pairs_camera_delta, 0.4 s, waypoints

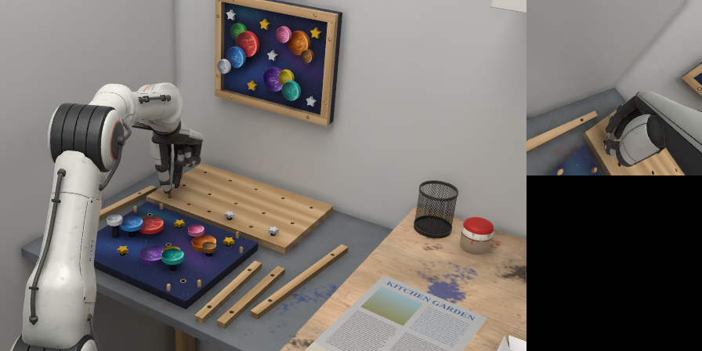R -230 17 1752, -3 89 45, 15 -44 88, 12, tips 22 51 176, 34 84 177, 8 84 178, -14 59 81, -31 60 73. Base. Camera 886, 3 -89 -46

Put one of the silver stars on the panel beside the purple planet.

position x=+4 y=-10 z=-35 rotation rx=-0.4 ry=+7.1 rz=+3.7 grip=-12 thumb thumb_x=+0 thumb_y=+9 thumb_z=-3 index index_x=-1 index_y=-5 index_z=-2 middle middle_x=+0 middle_y=-6 middle_z=-2 ring ring_x=+0 ring_y=+3 ring_z=-1 little little_x=+0 little_y=+0 little_z=+0 | base forward=+0 left=+0 turn_left=+0.0
